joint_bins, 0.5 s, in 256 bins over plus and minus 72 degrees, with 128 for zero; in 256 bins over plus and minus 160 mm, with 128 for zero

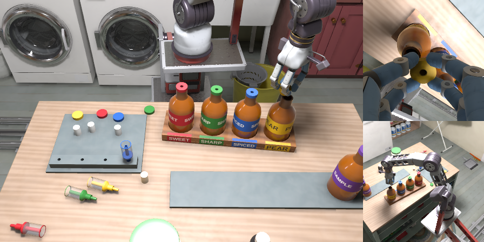R joints -24 19 96 0 66 78, 770 216 237, 0 -1 -100, 60 -80 1, 8, tips 19 -13 145, 18 11 145, -18 13 145, -18 -13 145. Torso joints 399. Base. Camera 1468 -141 862, -68 6 -73, 8 100 1

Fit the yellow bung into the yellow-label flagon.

125 128 128 128 127 131 0 128 128 128 128 128 128 128 128 128 128 128 128 128 128 128 128
